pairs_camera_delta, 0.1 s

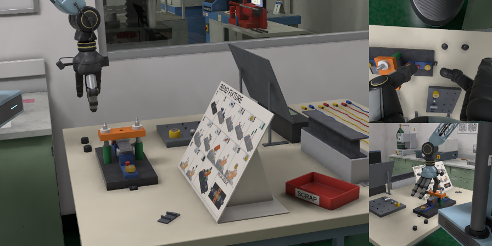R -304 -64 1941, 5 96 28, -24 -26 94, 52, tips 0 -43 170, 30 121 161, 0 31 160, -30 124 157. Base. Camera 642, -4 -96 -27

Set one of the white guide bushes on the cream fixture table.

position x=+10 y=-1 z=-27 rotation rx=-0.2 ry=+0.1 rz=+0.0 grip=-10 thumb thumb_x=+0 thumb_y=+10 thumb_z=-12 index index_x=+0 index_y=+4 index_z=-4 middle middle_x=+0 middle_y=-1 middle_z=+0 ring ring_x=+0 ring_y=+0 ring_z=+0 | base forward=+0 left=+0 turn_left=+0.0
